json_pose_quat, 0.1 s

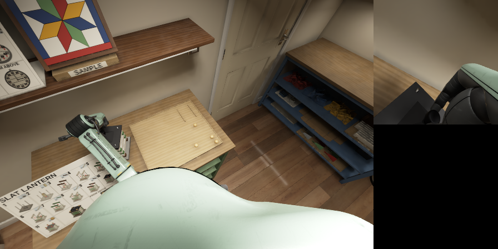R 645 264 223, 1 0 -100, 100 -1 1, 9, tips 19 35 148, 21 74 150, 9 54 76, -13 51 67. Base. Camera 97 -23 936, 52 -18 -83, -33 -95 0
{"arm": {"position": [0.645, 0.264, 0.223], "rotation": [0.004, 0.710, 0.705, 0.001], "gripper": 0.009, "thumb": [0.019, 0.035, 0.148], "index": [0.021, 0.074, 0.150], "middle": [0.009, 0.054, 0.076], "ring": [-0.013, 0.051, 0.067]}, "base": [0.000, 0.000, 0.000]}

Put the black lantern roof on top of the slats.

{"arm": {"gripper": 0.011, "thumb": [0.019, 0.034, 0.148], "index": [0.021, 0.075, 0.150], "middle": [0.008, 0.054, 0.076]}}
